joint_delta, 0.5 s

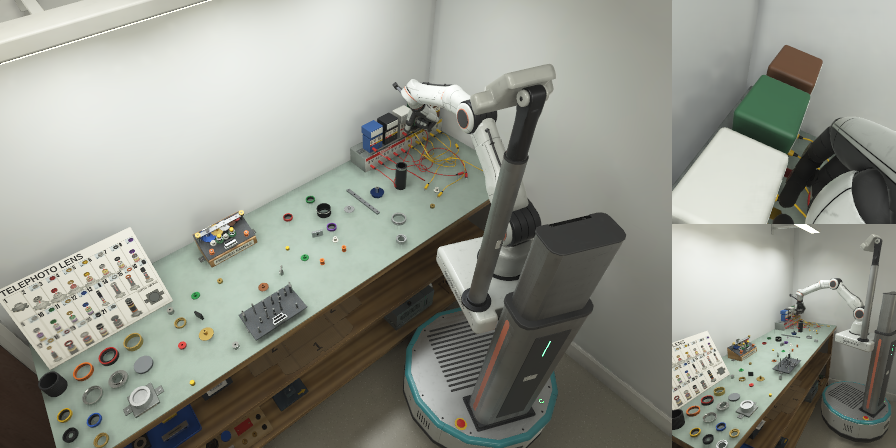R joints -7 44 69 -46 60 82, 838 35 942, 18 25 -95, 36 -92 -17, 1, tips 23 51 154, 26 82 157, 9 64 90, -14 61 79, -31 59 72. Torso joints 515. Base. Camera -741 688 2110, 69 -11 -72, -23 -97 -7

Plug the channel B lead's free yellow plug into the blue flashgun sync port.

R570426577700470090505t501496500i499504500m500498514r500497511l501497509 B500500500
